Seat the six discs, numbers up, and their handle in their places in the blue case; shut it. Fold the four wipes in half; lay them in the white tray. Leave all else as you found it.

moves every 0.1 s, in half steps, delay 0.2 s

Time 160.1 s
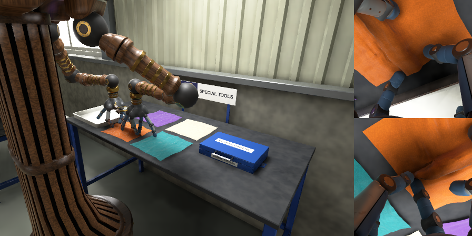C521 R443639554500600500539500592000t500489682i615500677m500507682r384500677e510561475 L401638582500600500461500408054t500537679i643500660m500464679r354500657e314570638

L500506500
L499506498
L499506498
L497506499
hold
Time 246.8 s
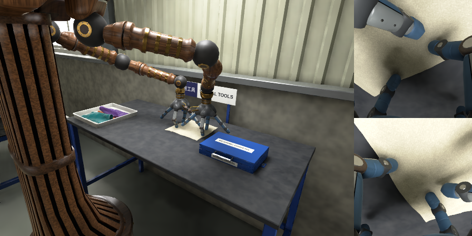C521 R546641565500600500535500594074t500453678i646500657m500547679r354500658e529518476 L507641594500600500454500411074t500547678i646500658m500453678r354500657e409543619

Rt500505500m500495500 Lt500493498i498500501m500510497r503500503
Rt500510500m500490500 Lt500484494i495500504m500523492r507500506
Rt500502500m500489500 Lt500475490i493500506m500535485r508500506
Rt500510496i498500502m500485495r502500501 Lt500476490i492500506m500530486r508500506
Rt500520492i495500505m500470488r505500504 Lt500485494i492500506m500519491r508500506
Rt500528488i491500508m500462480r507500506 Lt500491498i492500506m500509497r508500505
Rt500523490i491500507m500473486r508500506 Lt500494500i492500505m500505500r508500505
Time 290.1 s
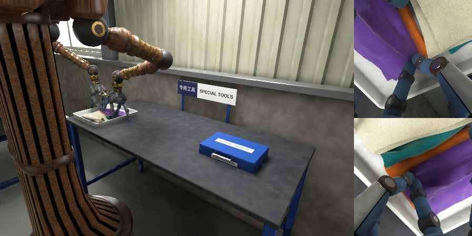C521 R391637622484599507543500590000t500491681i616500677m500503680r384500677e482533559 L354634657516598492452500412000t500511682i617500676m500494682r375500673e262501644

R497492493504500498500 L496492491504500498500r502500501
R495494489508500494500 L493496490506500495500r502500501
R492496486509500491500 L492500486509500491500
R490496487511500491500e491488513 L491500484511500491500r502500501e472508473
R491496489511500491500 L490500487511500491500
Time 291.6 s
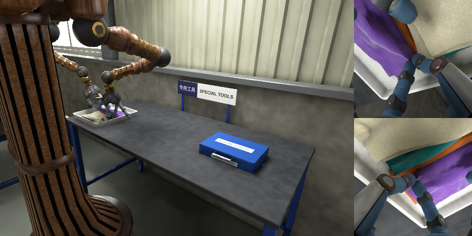C521 R388634618498597524541479589000t500493679i641500662m500510680r361500663e479530562 L350633652528596507453521414000t500511682i616500677m500493682r384500677e246506629

Rt500485501i503500497m500516500r495500496
R501496497t500476501i504500496m500525502
Rt500480501m500522501
R501496497t500488500m500512500r495500496
R501496497498500501500t500496499
R505492502495500504500
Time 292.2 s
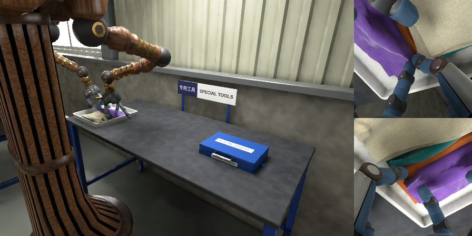C521 R388634618498597524541480589038t500471680i645500658m500529680r358500661e479530562 L350633652528596507453521414000t500511682i616500677m500493682r385500677e246506629

R512488508493500508500e510486498
R515488509489500509500e512486497
R515488509489500509500t500501500m500499500
R513488509491500509500
R514486507491500509500
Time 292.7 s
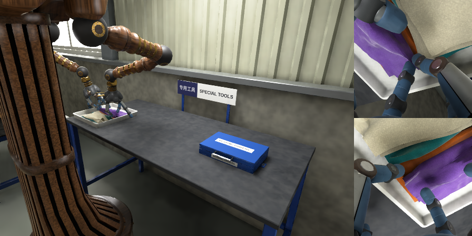C521 R390632619493598518542487590045t500467679i646500657m500532679r354500658e482527561 L350633652528596507453521414000t500511682i616500677m500493682r385500677e246506629

R514488507489500509500
R512490508490500507500
R508494503494500505500i499500501
hold
R502496499i499502501
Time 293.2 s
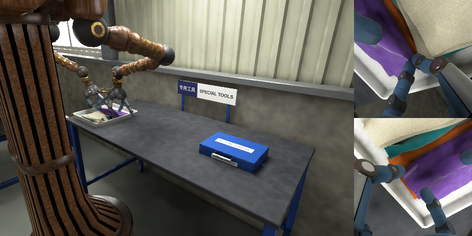C521 R393629621485599508542499591044t500468679i646499657m500532679r354500658e485527559 L350633652528596507453521414000t500511682i616499676m500493682r385500677e246506629

hold
R501498497i500503500
R504496489
R505494482500502500500
R505494478i501502499e508496494
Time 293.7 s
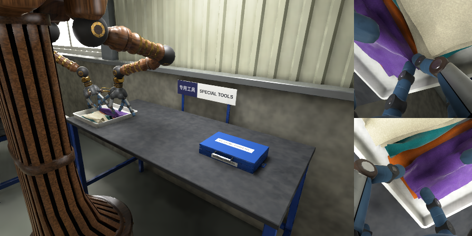C521 R393629621484599507542500591044t500468679i644499659m500531679r354500658e485527558 L350633652528596507453520414000t500511682i616499676m500493682r385500677e246506630

R505496478i502500499e508496494 Lt500472482i498500501m500538475r501500500
R505496478i502499499e508496494 Lt500478487i495500502m500528483r504500501
R505496478 Lt500481489i497500501m500525486r502500501
R505496478 Li499500500r499500500
R505496478500498500500 Li502500500
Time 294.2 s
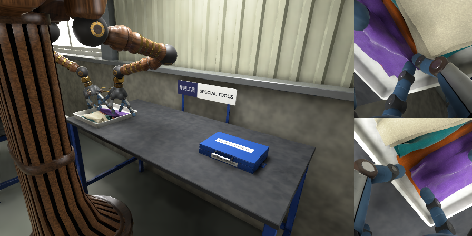C521 R394628617485599508542500591044t500468679i646501658m500531679r354500658e488526556 L350633652528596507453521414000t500511682i615500677m500493682r386500678e246506629

R511494475500494500500
R514494474500488500500 Li501500500r499500499
R517494475500486500500
R515494475500488500500e514488492
R510496484500494500500 Li501500499
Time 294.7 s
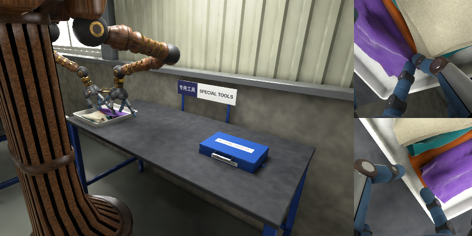C521 R397627611484599507540500592044t500468679i645501659m500531679r354500658e492525553 L350633652528596507453521414000t500511682i615500678m500493682r386500678e246506629

hold
hold
hold
Lt500484490i504500498m500521488r496500498
Lt500496494i516500492m500501498r484500492
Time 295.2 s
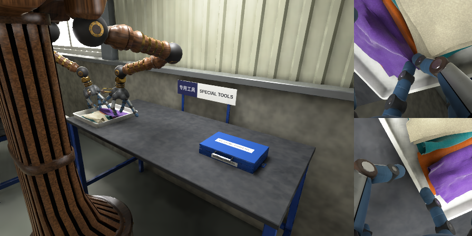C521 R399626608484598506533500594044t500468679i645501659m500531679r354500658e495524551 L350633652528596507453521414000t500511682i615500677m500493682r385500677e246506629

Lt500509498i520500489m500489497r480500489
Lt500510497i522500486m500483499r478500486
Lt500510498i516500488m500485494r482500487
Lt500505499i511500491m500485498
Lt500501500m500493500
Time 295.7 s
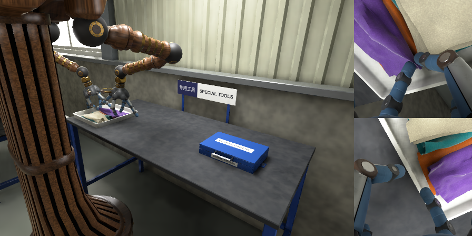C521 R399626608484598506533500594044t500468679i645501659m500531679r354500658e495524551 L350633652528596507453521414003t500516680i632500669m500493681r369500669e246506629

hold
L499496498
hold
L499498498
L499498498
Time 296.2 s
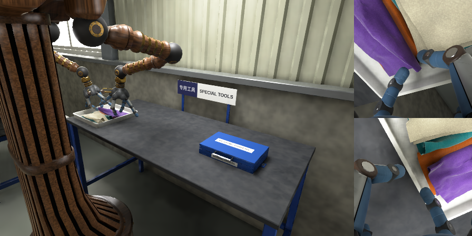C521 R399626608484598506533500594044t500468679i645501659m500531679r354500658e495524551 L350633652528596507453521414027t500523679i645500658m500477678r354500657e246505629

L497496497
L493496494
L490496492
L489496490
L490494492
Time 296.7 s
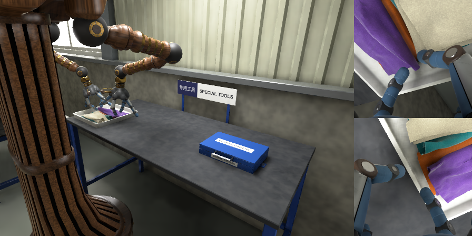C521 R399626608484598506533500594044t500468679i645501659m500531679r354500658e495524551 L349633651528596507453521414027t500523679i645500658m500477678r354500657e246505629

L490494492
L486492498e500484500
L481486507e501472502
L478482514e502460505
L478480514e501462502
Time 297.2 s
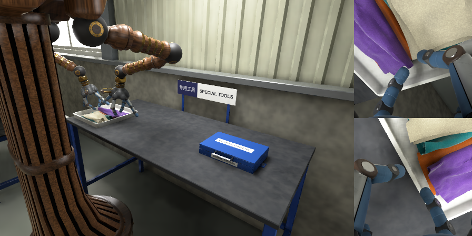C521 R399626608484598506533500594044t500468679i645501659m500531679r354500658e495524551 L345631651528596508453521414027t500523679i645500658m500477678r354500657e244502627

L478480514
L478480514
L476478520
L475476531
L472474539
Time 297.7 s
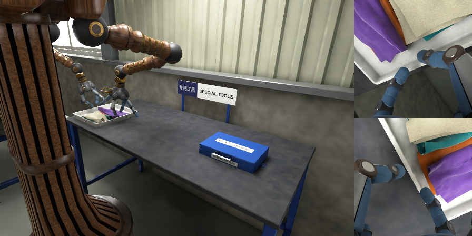C521 R399626608484598506533500594044t500468679i645501659m500531679r354500658e495524551 L339626655528596507453521414027t500523679i645500658m500477678r354500657e243492626

L471474542
L473474541e515454509
L473474541
L475470536499500507500
L478466530495498518500
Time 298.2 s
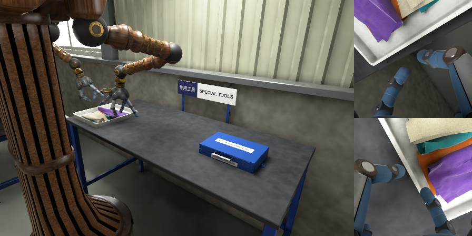C521 R399627608484598506533500594044t500468679i645501659m500531679r354500658e495524551 L331620667528596507453521414027t500523679i645500658m500477678r354500657e245480627

L483462525493498523500
L485460525494498525500e531478525
L485462525495498527500e520496519
L482464524494498525500e517504518
L488472517495500518500e516504517
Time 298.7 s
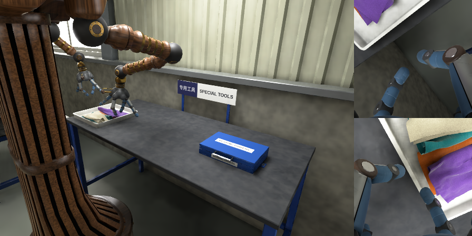C521 R399626608484598506533500594044t500468679i645501659m500531679r354500658e495524551 L325610675511599503452508413027t500523679i645500658m500477678r354500657e252469631

L494486507498500510500e513506514
hold
L500498496
Rm500499500
R494500505499504498500t500505500m500495500
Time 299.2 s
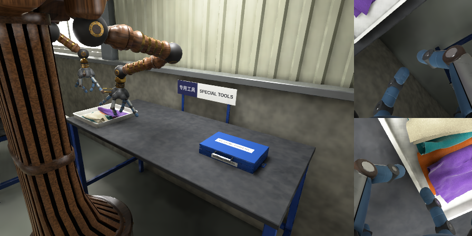C521 R399626608484598506533500594044t500468679i645501659m500531679r354500658e495524551 L323606679500600500452500413027t500523679i645500658m500477678r354500657e255469634

R487504519498512496500
R482506528498516495500t500505500m500494500
R481506531498518495500t500505500m500495500
R481506531498518495500t500503499m500494498r501500500e460504532
R482506528499518494500t500510495i498499502m500484492r504500503e460502532
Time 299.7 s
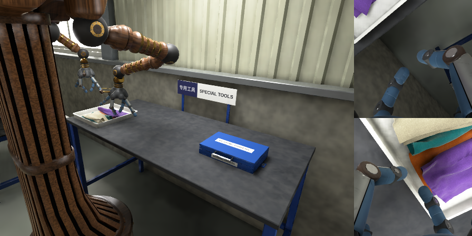C521 R397628613487599505541500591033t500474679i645500659m500526679r354500658e490525555 L323606679500600500452500413027t500523679i645500658m500477678r354500657e255469634

R485508520500514496500t500502499i501499499m500496498r499500500e469504523
R491514509t500506498i499500501m500492496r503500503
R497518503t500508496i495500504m500490494r506500505
R497518499t500497501i502500498m500504502r499500499
R497518499t500493504m500510506r496500496
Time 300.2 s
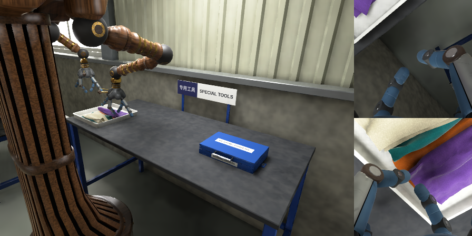C521 R393630619491599505552500586016t500480676i644500660m500516675r356500659e482526561 L323606679500600500452500413027t500523679i645500658m500477678r354500657e255469634

R497518499t500492505
R497516499r497500498
R499510498
R501508497
R501508497
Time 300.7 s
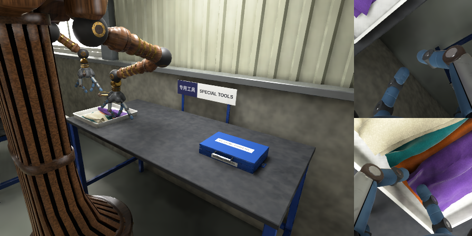C521 R392636619491599505552500586025t500477679i645500658m500522679r354500657e480530561 L323606679500600500452500413027t500523679i645500658m500477678r354500657e255469633

R501508497
R501508497
hold
hold
R499498498t500501500m500499500
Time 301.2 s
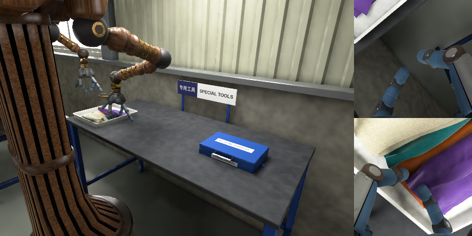C521 R392638619491599505552500586026t500477679i646500658m500522679r354500657e480532561 L323606678500600500452500413027t500523679i645500658m500477678r354500657e255469633

Rt500506500m500495500
hold
Rt500506500m500494500
Rt500506500m500494500
Rt500506500m500494500
Rt500506499m500494499
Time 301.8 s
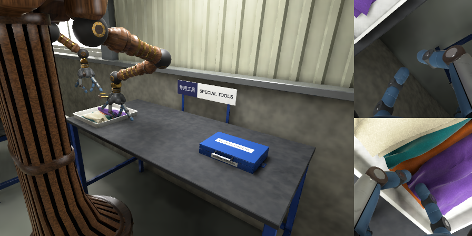C521 R392639619491599505552500586015t500483679i646500658m500518679r354500657e480532561 L323606679500600500452500413027t500523679i645500658m500477678r354500657e255469633

Rt500506499m500494499
Rt500505500m500494500
Rt500505500m500495500
Rt500507500m500492501
Rt500508499m500491499
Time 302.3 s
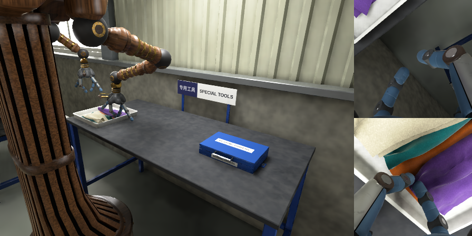C521 R392639619491599505552500586001t500490680i646500658m500511680r354500657e480532561 L323606679500600500452500413027t500523679i645500658m500477678r354500657e255469633

Rt500515492i497500503m499478489r502500502
Rt500526482i493500506m499462476r506500505
Rt500533476i493500506m499452466r509500508
Ri492500506r508500507
Ri492500506r508500506
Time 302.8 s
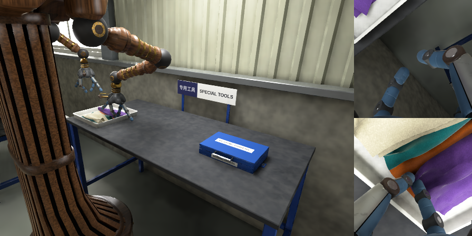C521 R392638619491599506552500586000t500490682i643500660m501509683r356500659e480532561 L323606679500600500452500413027t500523679i645500658m500477678r354500657e255469633

Ri492500506r508500506
Ri492500505r506500504
Ri492500505r502500501
Ri493500504
Ri492500504
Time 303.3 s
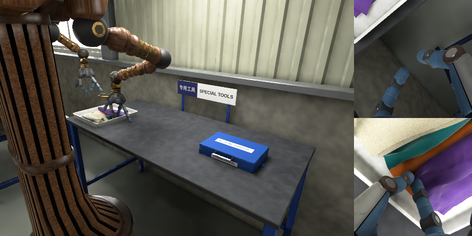C521 R392639619491599506552500586000t500489683i632500668m501507683r369500670e480532561 L323606679500600500452500413027t500523679i645500658m500477678r354500657e255469633

hold
Ri494500503r496500497
R500498496i494500503
R500492496
R498488496
